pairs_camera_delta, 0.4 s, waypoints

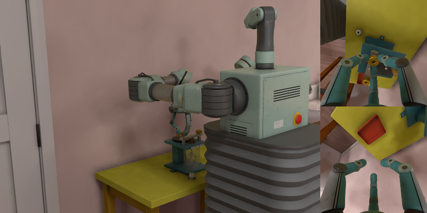R 352 13 1977, -13 83 55, -87 -36 34, 39, tips 0 -28 146, 23 14 146, -23 14 146. L 103 110 1814, 2 98 20, -99 0 11, 22, tips 0 19 146, 16 -10 146, -17 -9 147. Base. Camera 661, -3 -98 -20

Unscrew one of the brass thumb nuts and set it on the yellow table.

R: position x=+0 y=+0 z=+0 rotation rx=+0.0 ry=-0.2 rz=-0.1 grip=+1 thumb thumb_x=+0 thumb_y=+0 thumb_z=+0 index index_x=+1 index_y=+1 index_z=+0 middle middle_x=-1 middle_y=+1 middle_z=+0 | L: position x=+1 y=-1 z=+0 rotation rx=-1.2 ry=-56.0 rz=-11.5 grip=-14 thumb thumb_x=+0 thumb_y=-7 thumb_z=-3 index index_x=-10 index_y=+8 index_z=-5 middle middle_x=+12 middle_y=+5 middle_z=-6 | base forward=+0 left=+0 turn_left=+0.0
